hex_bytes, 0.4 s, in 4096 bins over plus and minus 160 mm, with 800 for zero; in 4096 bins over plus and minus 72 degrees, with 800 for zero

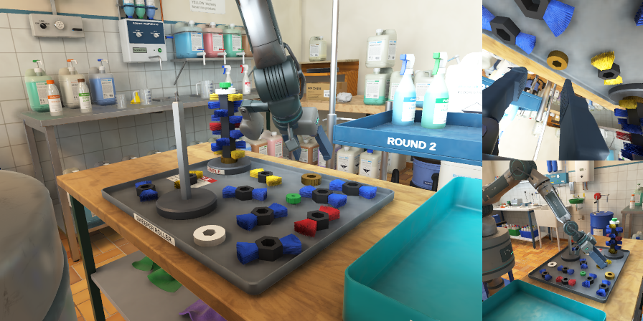R 138 209 779, 29 74 60, -91 2 41, 59. Camera 303, -1 28 96, 100 4 0

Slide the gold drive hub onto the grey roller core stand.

7DC82F8377F57ED80C582
